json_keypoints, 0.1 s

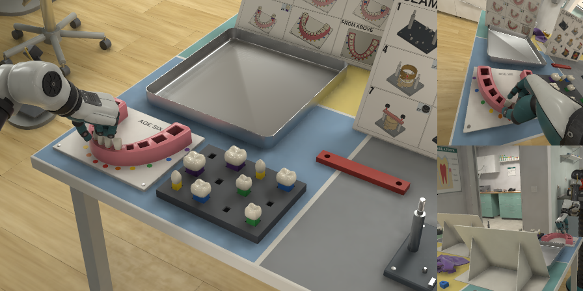R 509 -284 57, 18 21 -96, 75 -66 0, 12, tips 15 28 125, 15 66 125, 7 44 68, -10 41 60, -22 41 55. Base. Camera -440 -964 884, 73 32 -60, 39 -92 -2
{"arm": {"points": [487.7, -308.8, 172.1, 497.2, -273.3, 56.8, 521.3, -294.5, 56.7], "thumb": [15.4, 27.9, 124.6], "index": [15.0, 65.7, 125.2], "middle": [6.7, 44.2, 67.6], "ring": [-10.4, 41.2, 60.3], "little": [-21.8, 40.5, 54.7]}, "base": [0.0, 0.0, 0.000]}

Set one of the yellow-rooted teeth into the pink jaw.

{"arm": {"points": [487.6, -308.9, 184.5, 496.0, -272.4, 69.2, 522.6, -295.7, 69.1], "thumb": [15.4, 25.9, 124.6], "index": [15.0, 67.0, 125.2], "middle": [6.2, 44.5, 71.4], "ring": [-10.4, 40.1, 65.5], "little": [-21.6, 40.2, 57.7]}}
